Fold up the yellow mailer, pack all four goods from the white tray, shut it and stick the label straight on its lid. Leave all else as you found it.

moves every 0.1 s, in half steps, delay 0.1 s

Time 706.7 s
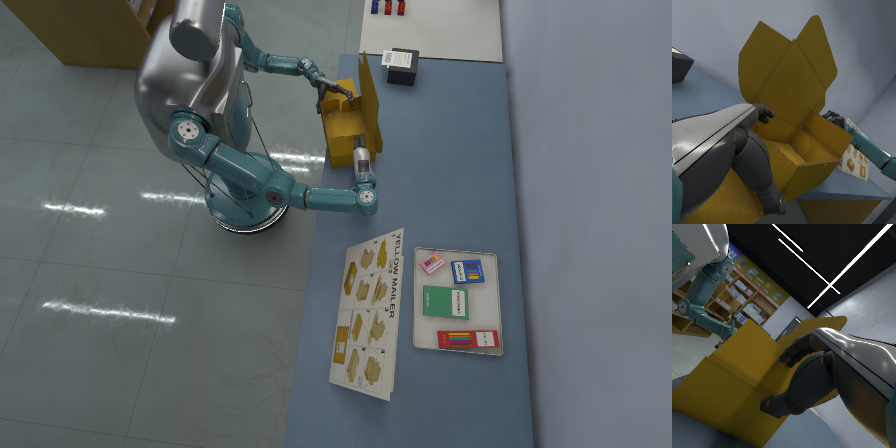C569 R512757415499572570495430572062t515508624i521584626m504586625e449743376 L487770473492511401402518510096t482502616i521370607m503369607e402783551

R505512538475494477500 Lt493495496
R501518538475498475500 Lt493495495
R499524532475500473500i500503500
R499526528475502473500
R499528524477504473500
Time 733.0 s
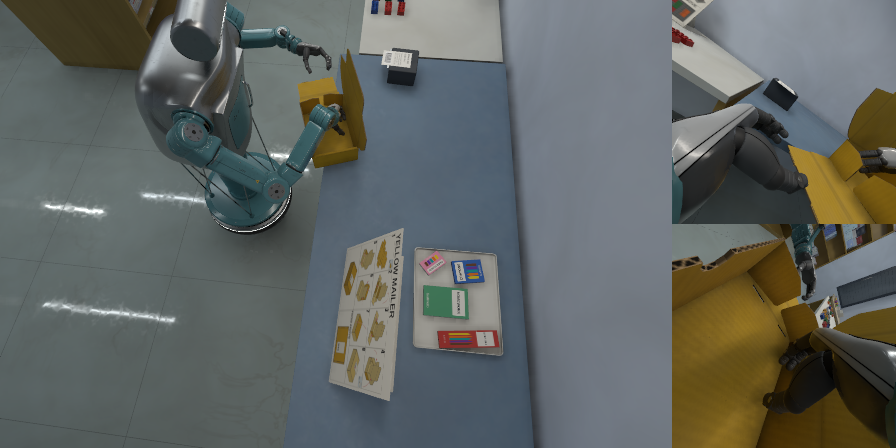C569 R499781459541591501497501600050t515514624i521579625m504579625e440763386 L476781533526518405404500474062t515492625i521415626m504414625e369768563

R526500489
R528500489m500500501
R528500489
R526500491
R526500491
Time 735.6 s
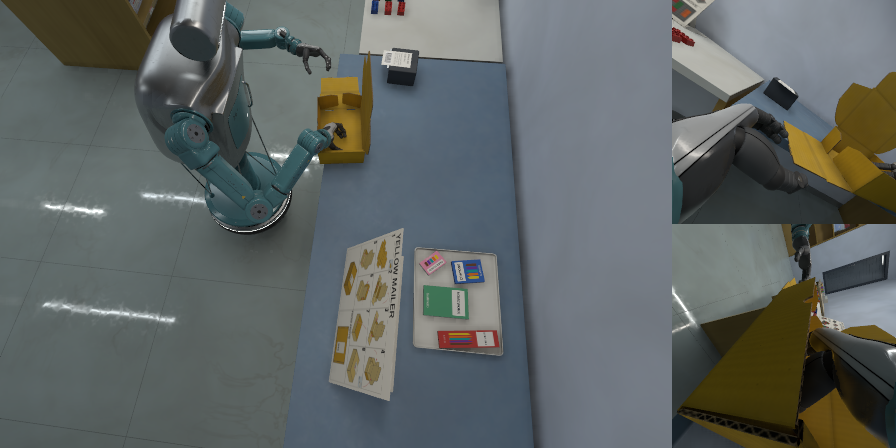C569 R497783441552586500510494599049t513515624i521579625m504579626e425769371 L475784531529517406404501471062t515492625i521415626m504414625e368769560

Rt507498500 L487558468500484502500
L493548460500488502500
L503528456502494500500
Rt507498501 L511510454
Rt508498501 L513504456e506504498
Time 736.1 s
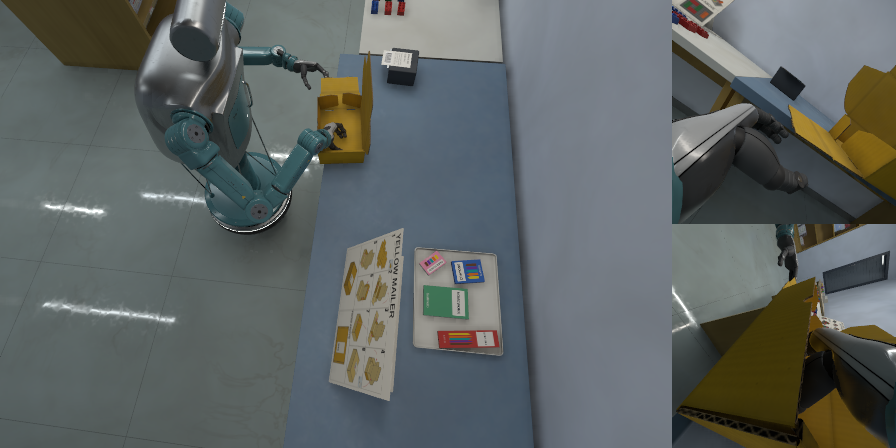C569 R497783441552586500510494599050t513515624i521579625m504579626e426769371 L474794521537518409407501463062t515492625i521415626m504414625e364773549

Ri503500501 L511488468504504496500
L508462486512510486500
Rt508498501 L506444498517514478500
Ri502501500 L506440500519518473500
Rt508498501 L508446498519518473500
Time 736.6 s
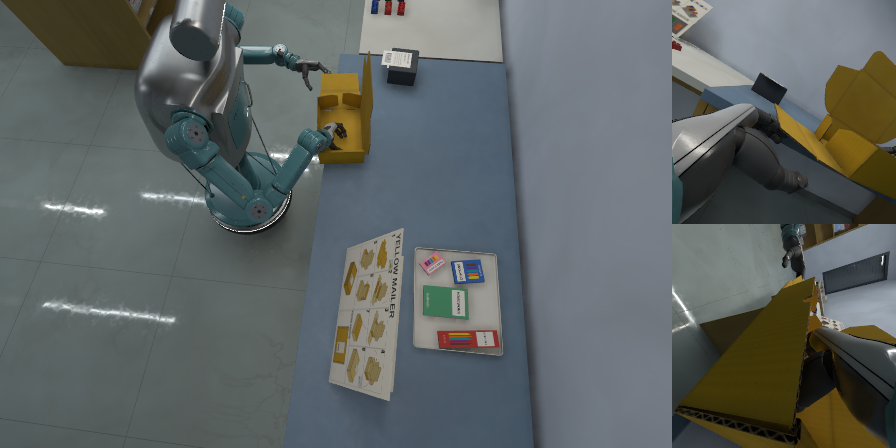C569 R497783441552585500510494599049t514515625i522579626m504579626e426769371 L475786517532522408406515471062t515492625i521415626m504414625e366773551

Rt508497500 L510454496519518473500
Rt509497500i501501500 L512462492519516471500i500499500
L512466490517516470500
L512468486517518470500
L512470486519518471500i501498500
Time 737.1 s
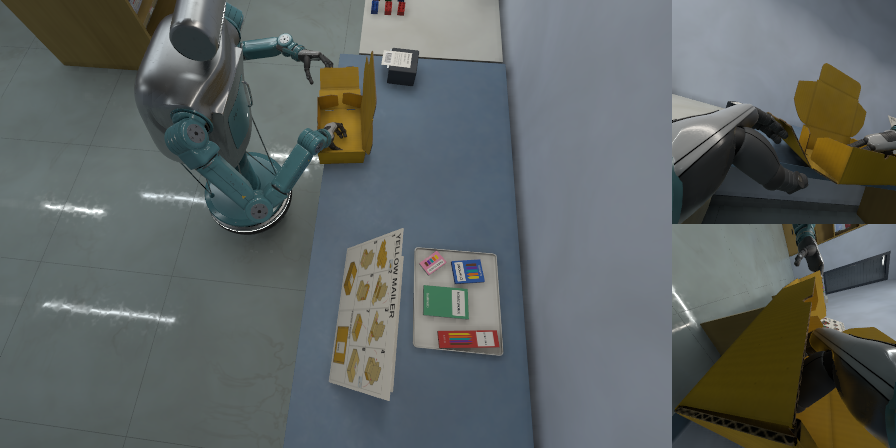C569 R497783441552586500510494599050t514514624i522579625m504579626e426769371 L478774515524532408411545493061t515492625i520416625m504415625e375776555

L512472484519518471500
Rt510497500 L512472482517518472500i502497500
L513474480517520474500
L513476478519520473500
Ri501502500 L513478476519520473500
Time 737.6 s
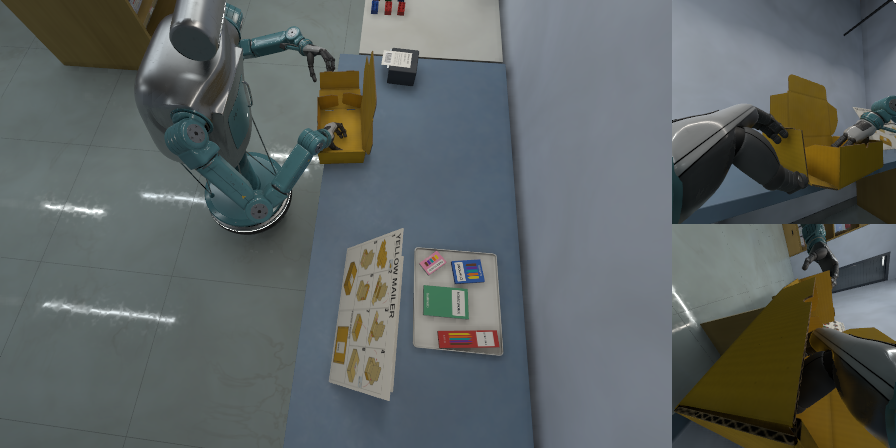C569 R497783441552586500509494599050t514514624i522579625m504579626e426769371 L480767511518543411426565516062t515492625i521415625m504414625e386778558

L511478474519520473500
L513480474519522475500
Rt511497501i500502501 L513482470519524475500
L515482468517524476500i499501500
L515484466517522476500
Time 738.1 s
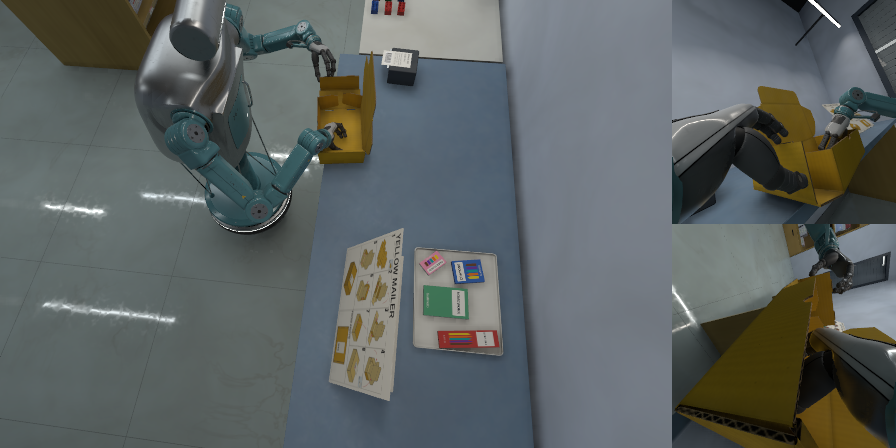C569 R497783441552586500509494599050t514514624i521579625m504579626e426769371 L483762503512554417449575542064t515493625i522413625m504415625e401778562

L517486464517522478500
L519488459517524478500t500497500i500501500
Rt512497500 L521488457517526478500
L521490457517524478500t500496500
L521492455519522477500t500495500
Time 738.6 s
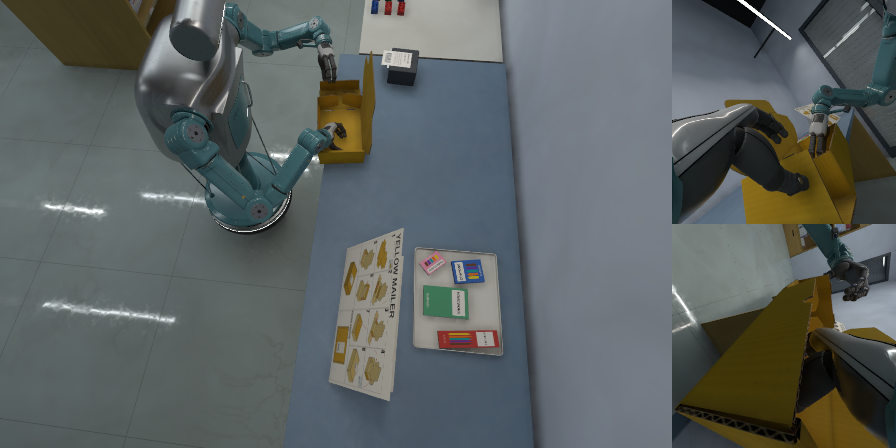C569 R497783441552586500509494599050t514514624i521579626m504579626e426769371 L487759494507566425477574563064t515494624i521415625m504415625e419775563

L521494455521520477500
Ri501503500 L521500457523516477500t499496500
Rt513497501 L521506459527510477500
L523514461529504475500
Rt513497500 L523520465527502475500
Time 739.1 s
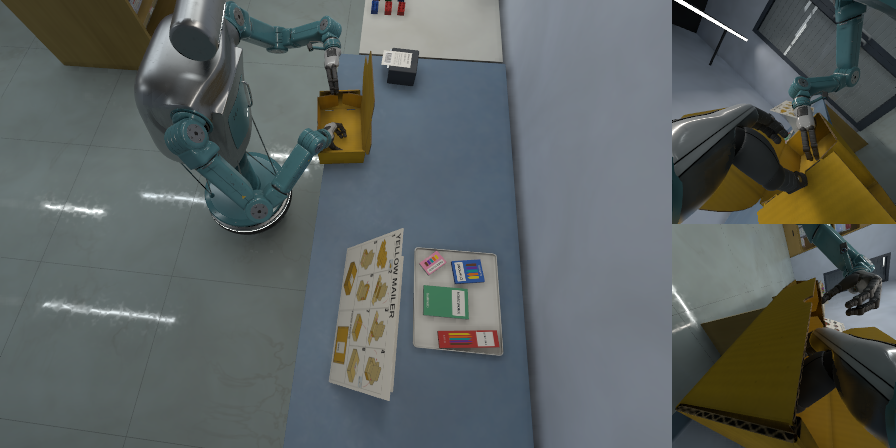C569 R497783441552585500509495599049t514515625i521579625m504579626e426769371 L493760483513580441500559581061t515490624i521415625m504415625e435770561

L523524469527500475500
L521528473527498475500
L519530477527496475500
Rt513497500 L520532483527494475500t499500500
L522536491527494473500t499501500
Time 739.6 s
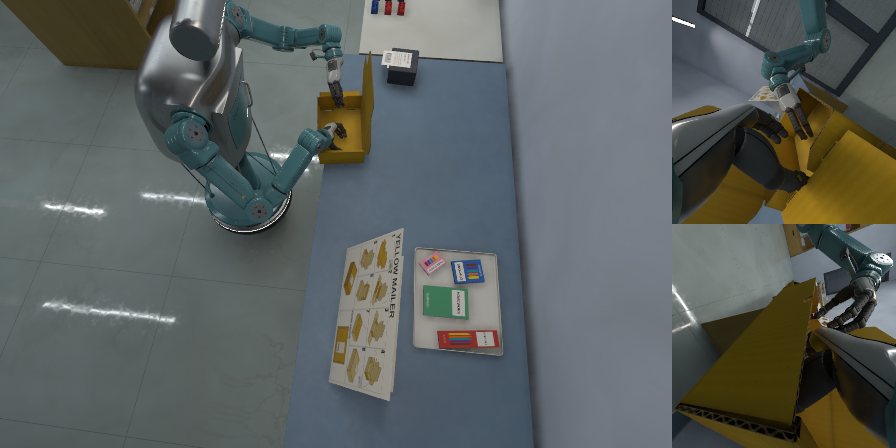C569 R497783441552585500509495599050t515515624i521579625m504579626e426769371 L499768478533587464509535593060t515489624i521415625m504415625e441767559

L522538495527492473500t500502500
Rt514496500 L518542502525492475500
L514548512521492475500
L508546518523490477500t501501500
R500524498500502504500t514496501 L506532518526484483500t501501500
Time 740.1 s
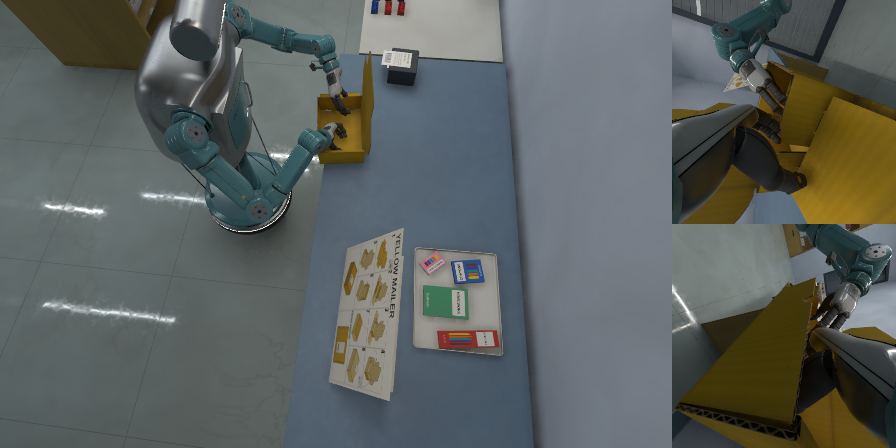C569 R497783441552585500509495599050t515514624i521579625m504579626e426769371 L503778481555582487507511599061t514491624i521415625m504415625e439768559

L504518512522484489500t502502500
hold
hold
Lt503501500
hold
Ri500502500 L502500500t502497500i500503500m500503500
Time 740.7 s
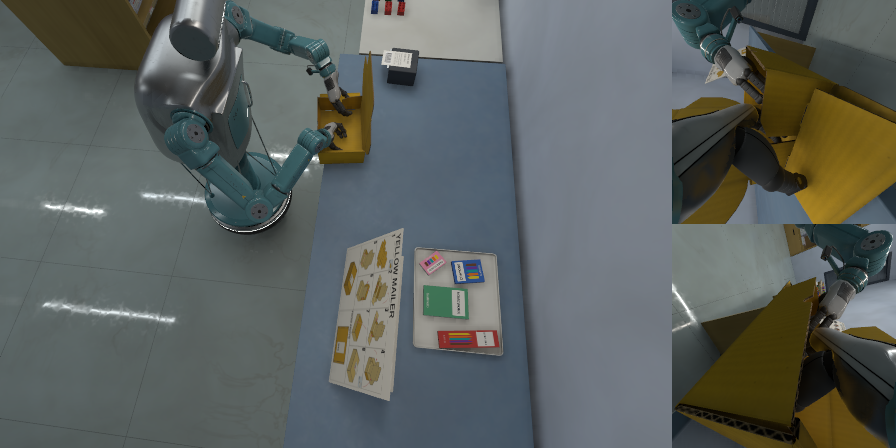C569 R497783441552585499509495599050t515515625i521580625m504579626e426769371 L504780483560580499500501600063t514492624i521415625m504415625e439769558

Rt514495500 L500482502t501494500i500505500m500505500
L498462502500500502500m500505500
L498448504t500494500i500505500m500505500
L498444508500500506500t500495500i500505500m500505500
Ri500501501 L498442516500500512500t500501500i500505500m500505500
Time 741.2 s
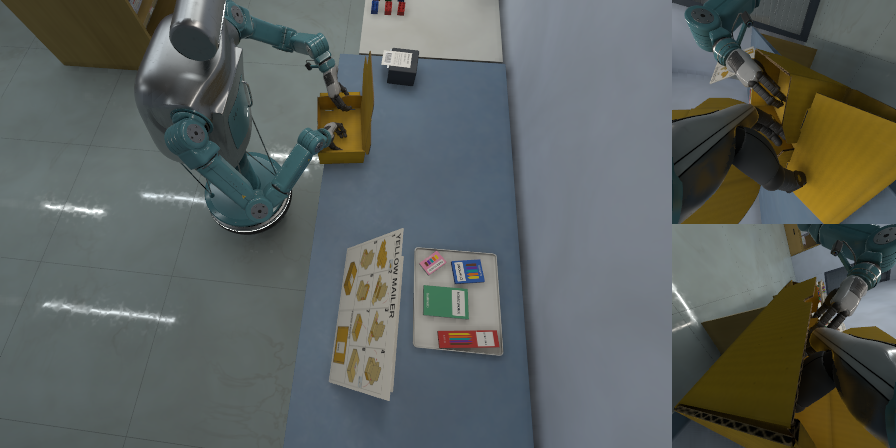C569 R497783441552585499509495599050t515515624i521580625m504579626e426769371 L503773483559581499500501600053t515488624i521420626m504420625e442766559

L501442522500500518500i500505500m500505500
L501444524501500522500i500505500m500505500
Ri500501500 L501450524501500522500i500505500m500505500
L500470514i500505500m500505500
Li500506500m500505500
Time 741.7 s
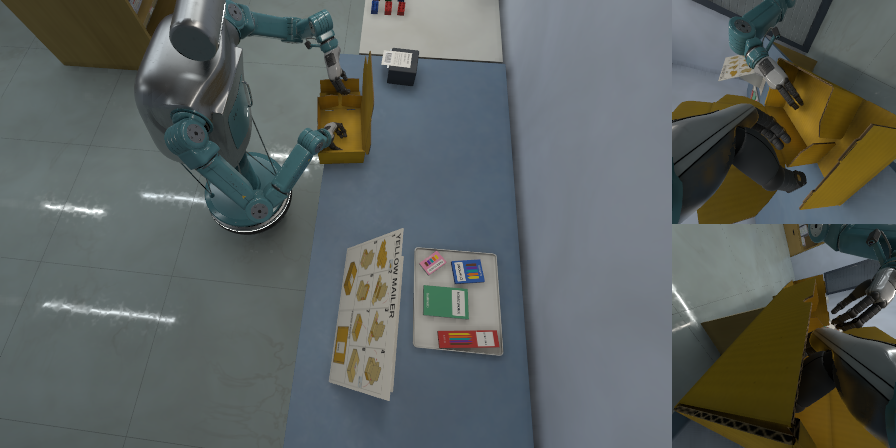C569 R497783441552585500509495599050t515514624i521580626m504579626e426769371 L502757489545589500500501600045t515489624i521429626m504429625e452756560

Rt513495500i501500500 Li500506500m500505500
Li500506500m500505500
L502502500i500506500m500505500
R498524498i501500500 Li500506500m500505500
Ri501500499 Li500506500m500505500
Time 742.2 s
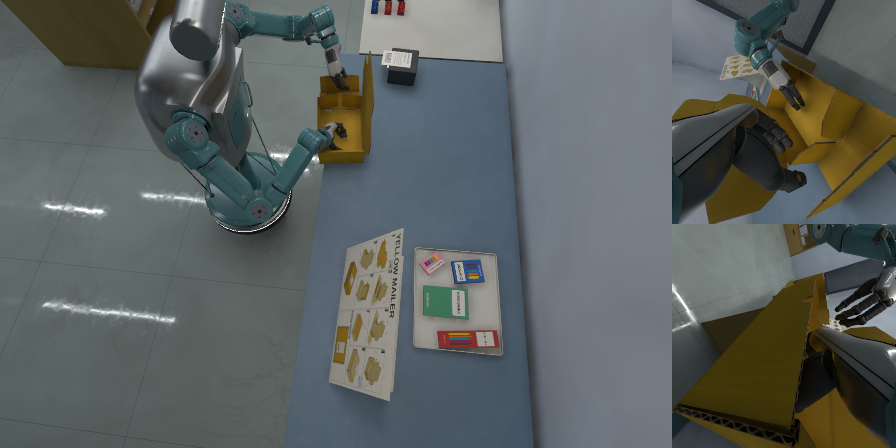C569 R497783441552585499509495599050t515514624i521580626m504579626e426769371 L502757490545589500500500600037t515489624i521438626m504437625e452756560

Li500506500m500505500
Rt512496500 Li500506500m500505500
Li500506500m500505500
Ri500499500 Li500506499m500505500
Lm500505500
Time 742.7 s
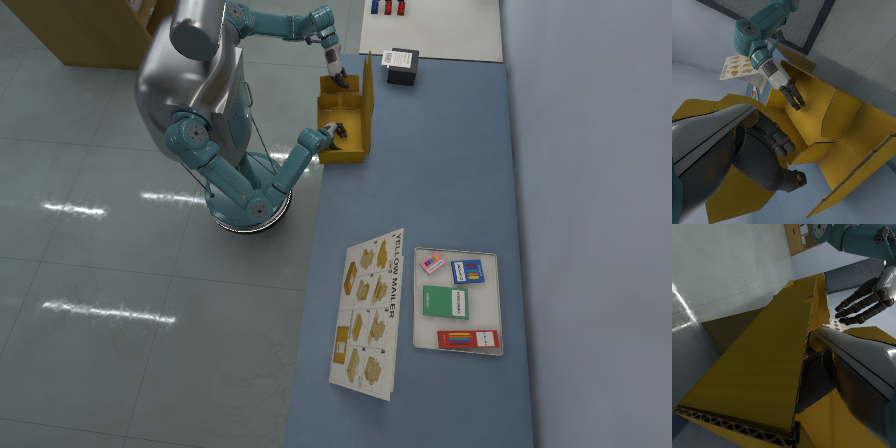C569 R497783441552585499510495599051t515514624i521580625m504579626e426769371 L502757490545589500500500600029t515489624i521446626m504444625e452756560

Ri500499501 Lt500491500i500504499m500501499
Lt501478497i499510496m500504497
Lt500491500i500500501m500502500
Rt512497501 Lt500493500
Lt500497501
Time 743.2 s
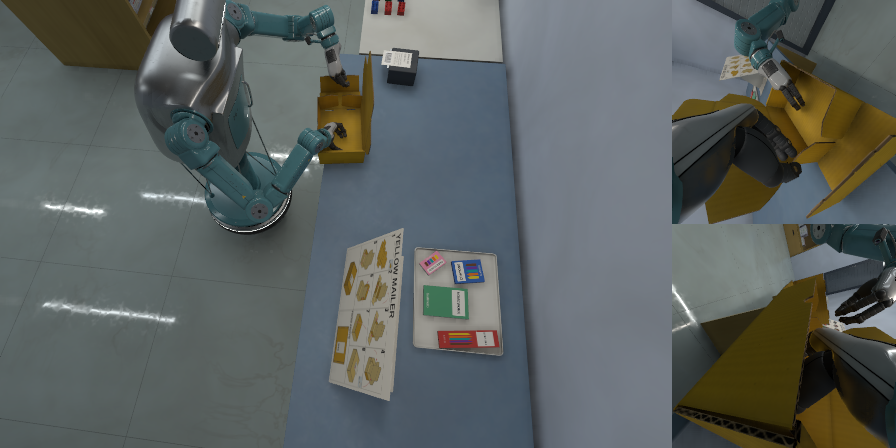C569 R497783441552585500509495599051t515514624i521579625m504579626e426769371 L502757490545589500500500600009t515475623i521453624m504449624e452756560

Lt500495501
Lt500494500
Rt512497500 Lt500493500
L504506504494502504500t500493500
Rt511497500 L510514510480508509500t500494500e474522509
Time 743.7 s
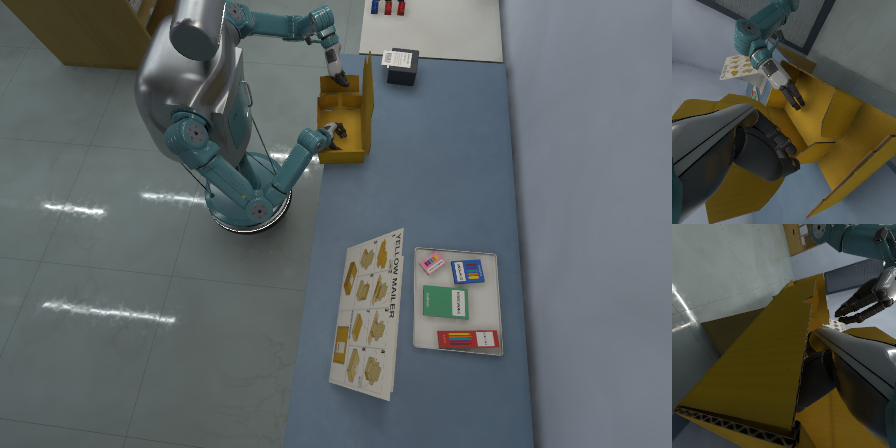C569 R497783441552585500509495599050t514514624i521579626m504579626e426769371 L502757490545590499500501600003t515468624i521450625m504449625e451757560

L514522516470512511500t500495500
L517526520466514511500t500495500
L519526520466514511500t500495500
L518526518466514511500t500495500
L514534514470512509500t501492498i499506498m500503499
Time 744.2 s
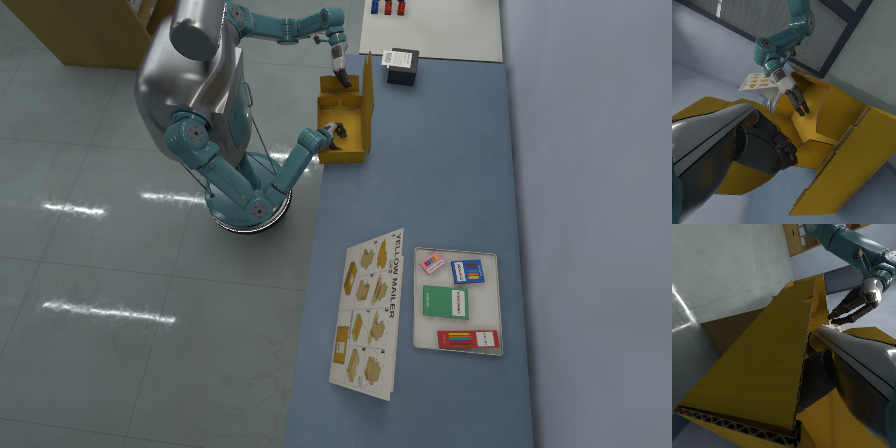C569 R497783441552585500509495599050t514514624i521579626m504579626e426769371 L505762493534589470510529595000t515461625i521449626m504450625e443763562

Rt511498501 L510548508478508507500t502479491i498515493m500507496
L504554496488504504500t501485494i499511495m500505498
L497544478t501493498i500506498m500501500
Rt511498500 L495530460t501499499i502502499m500499500
L497512450500500500500m500499500
